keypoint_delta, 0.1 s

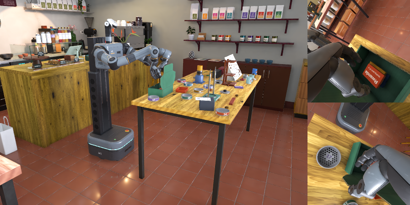R 35 413 1940, 50 82 -26, -50 53 69, 50, tips 17 14 124, 27 80 125, 6 80 124, -16 80 121. L 75 452 2134, 17 98 -9, 72 -7 69, 61, tips 17 -9 124, 27 -87 125, 6 -86 125, -16 -85 121. Base. Camera 615, 0 32 95, 100 0 0

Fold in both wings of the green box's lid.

R500500500497502503502498497t500500501i500500500m500500500r500499500 L506475527524487472521499508t500496500i499506499m500505500r500504500 B500500500
